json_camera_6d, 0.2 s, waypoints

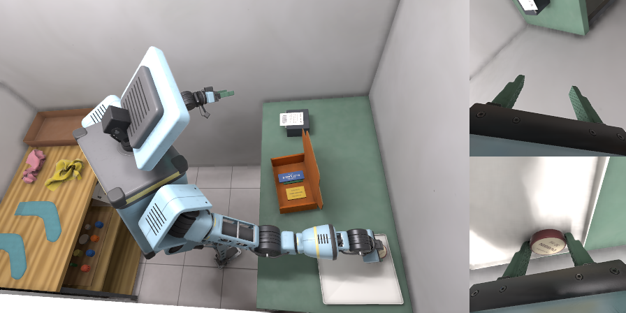R 555 367 1084, 64 38 67, 0 -87 50, 60. L -33 -312 1352, 90 -27 34, -41 -26 88, 79. Base. Camera 1229, -19 -48 -85
{"right": {"position": [0.555, 0.367, 1.084], "rotation": [-0.766, 0.322, 0.557, -0.003, -0.868, 0.497], "gripper": 0.060}, "left": {"position": [-0.033, -0.312, 1.352], "rotation": [0.145, 0.928, 0.343, -0.408, -0.260, 0.875], "gripper": 0.079}, "base": [0.000, 0.000, 0.000]}

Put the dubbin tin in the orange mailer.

{"right": {"position": [0.526, 0.353, 1.068], "rotation": [-0.765, 0.322, 0.558, -0.002, -0.867, 0.497], "gripper": 0.057}, "left": {"position": [-0.033, -0.312, 1.352], "rotation": [0.145, 0.928, 0.343, -0.408, -0.260, 0.875], "gripper": 0.079}, "base": [0.000, 0.000, 0.000]}
